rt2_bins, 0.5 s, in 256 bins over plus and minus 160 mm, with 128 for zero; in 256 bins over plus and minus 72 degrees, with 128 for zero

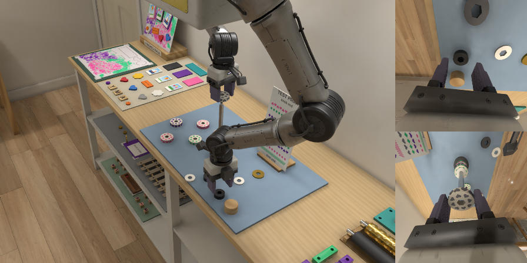R -107 -1 1077, 0 0 -100, 99 12 0, 51. L 15 163 862, 0 0 -100, -99 12 0, 50. Camera 592 902 1737, -45 -68 -58, -83 55 0

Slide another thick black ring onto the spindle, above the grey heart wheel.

0 128 128 104 129 128 129 125 128 128 101 128 128 128 167
